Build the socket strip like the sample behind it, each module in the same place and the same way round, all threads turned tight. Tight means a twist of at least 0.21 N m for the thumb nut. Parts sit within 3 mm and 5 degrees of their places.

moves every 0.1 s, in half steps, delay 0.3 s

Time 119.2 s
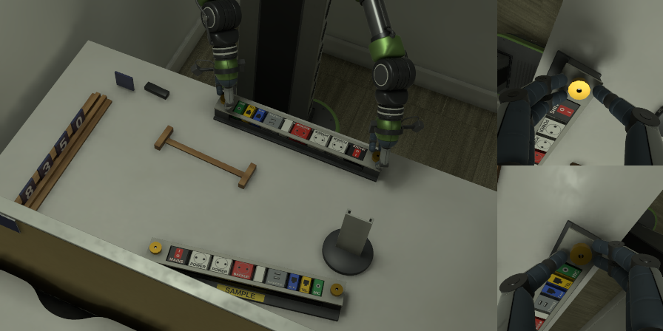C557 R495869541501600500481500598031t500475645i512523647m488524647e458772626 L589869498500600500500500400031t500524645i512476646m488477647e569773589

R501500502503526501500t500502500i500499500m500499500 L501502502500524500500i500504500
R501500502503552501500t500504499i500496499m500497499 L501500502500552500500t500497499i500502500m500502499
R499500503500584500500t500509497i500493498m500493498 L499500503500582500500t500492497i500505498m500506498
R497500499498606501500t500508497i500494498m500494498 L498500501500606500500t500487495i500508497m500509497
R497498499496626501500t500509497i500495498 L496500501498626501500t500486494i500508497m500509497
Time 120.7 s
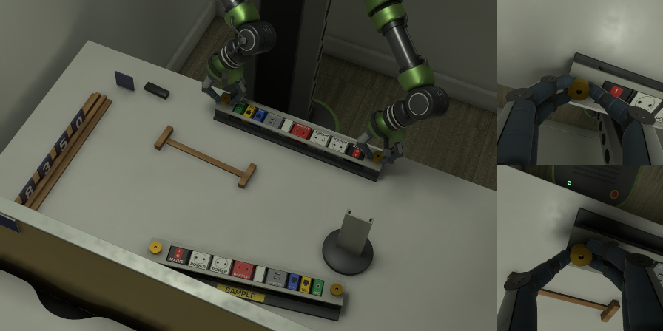C557 R495870541501600500598499479018t500481644i512517646m488517646e470776603 L589869498501600499408501539018t500518645i512483646m488483646e577775565

R500498504503654501500 L501498504502656499500
R500498504503654501500 L503498503502656499500
R501498504503656501500 L503498501502656499500t500491497i500505499m500507498
R501498504503656501500 L503498501501656497500
R501498504502656499500 L503500501501656497500t500490497i500506498m500508497
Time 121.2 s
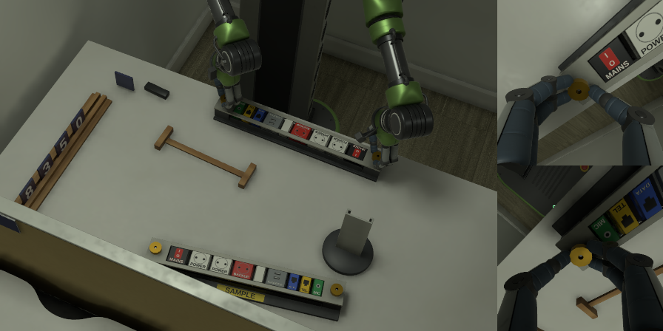C557 R495870541501600500531499405018t500481644i512516646m488516646e472775597 L589870499500600499487501599018t500518645i512483646m488483646e577775558

R501498502502656499500 L503500501501656497500
R503498501500656500500 L502498499501656497500t500489496i500507497m500509497
R503498501500656500500 L502498499501656497500t500487495i500508497m500509497
R503498501500656500500 L502500499499656498500m500510497
R501498502500656500500 L500500500499654498500t500491497i500505499m500507498
